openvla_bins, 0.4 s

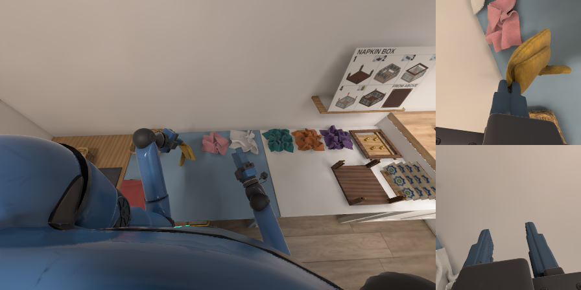R 87 36 708, -35 -85 38, 21 -47 -86, 45. L -188 -15 761, 31 3 95, -50 85 14, 3. Base. Camera 1690, 0 -56 -83

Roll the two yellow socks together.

123 131 128 112 93 144 122 173 130 126 127 144 161 5 128 128 128
